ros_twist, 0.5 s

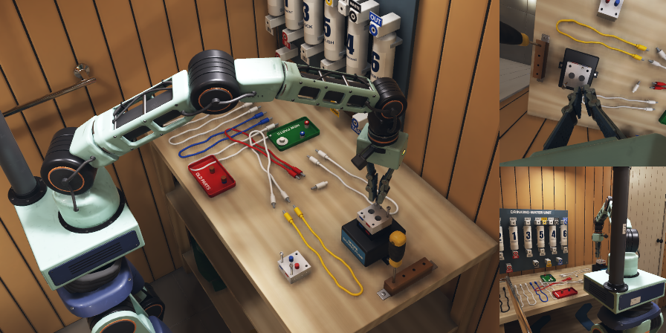R 616 -280 1001, 0 0 -100, -51 86 0, 7. Base. Camera -32 -977 2037, 31 64 -70, 86 -50 -9

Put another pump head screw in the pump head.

twist: {linear: {x: 0.000, y: 0.000, z: 0.010}, angular: {x: 0.00, y: 0.01, z: 0.19}}
gripper: {position: 0.000}
cmd_vel: {linear: {x: 0.000, y: 0.000}, angular: {z: 0.000}}
